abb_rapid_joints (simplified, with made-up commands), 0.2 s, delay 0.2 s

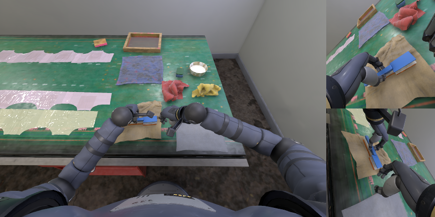R joints 37 33 -64 118 32 -68 26, 429 -24 932, 0 0 -100, 70 71 0, 30, tips 15 24 124, 24 69 125, 6 69 125, -10 40 66, -22 39 60. L joints 10 21 -33 115 0 -84 42, 478 143 899, 0 0 -100, -100 -8 0, 13, tips 15 -32 124, 23 -61 125, 6 -61 125, -10 -42 56, -22 -42 51. Torso joints 804. Base. Head 0 55. Camera 122 0 1504, 57 0 -82, 0 -100 0
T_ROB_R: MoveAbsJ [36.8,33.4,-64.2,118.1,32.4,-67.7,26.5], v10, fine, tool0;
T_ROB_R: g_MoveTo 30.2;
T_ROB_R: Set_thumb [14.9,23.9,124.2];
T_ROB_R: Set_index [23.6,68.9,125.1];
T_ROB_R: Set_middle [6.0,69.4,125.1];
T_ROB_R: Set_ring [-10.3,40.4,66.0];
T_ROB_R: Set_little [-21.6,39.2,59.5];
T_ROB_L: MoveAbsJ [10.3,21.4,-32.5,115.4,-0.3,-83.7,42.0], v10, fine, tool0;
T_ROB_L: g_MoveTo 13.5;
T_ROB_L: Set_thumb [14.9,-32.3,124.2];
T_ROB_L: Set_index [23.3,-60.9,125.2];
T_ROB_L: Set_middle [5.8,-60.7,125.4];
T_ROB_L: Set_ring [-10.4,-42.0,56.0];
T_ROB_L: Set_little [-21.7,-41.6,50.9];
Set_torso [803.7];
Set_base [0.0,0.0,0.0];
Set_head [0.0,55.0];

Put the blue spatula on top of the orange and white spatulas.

T_ROB_R: g_MoveTo 30.6;
T_ROB_R: Set_thumb [14.9,24.0,124.2];
T_ROB_R: Set_index [23.6,68.8,125.1];
T_ROB_R: Set_middle [6.0,69.3,125.2];
T_ROB_R: Set_ring [-10.3,40.5,65.4];
T_ROB_R: Set_little [-21.4,39.3,59.5];
T_ROB_L: MoveAbsJ [9.8,21.5,-32.6,114.9,-0.6,-82.7,42.2], v20, fine, tool0;
T_ROB_L: g_MoveTo 0.0;
T_ROB_L: Set_thumb [14.9,-44.3,121.2];
T_ROB_L: Set_index [22.9,-56.1,123.8];
T_ROB_L: Set_middle [6.3,-54.8,123.4];
T_ROB_L: Set_ring [-10.6,-42.2,55.8];
T_ROB_L: Set_little [-21.3,-41.5,50.7];
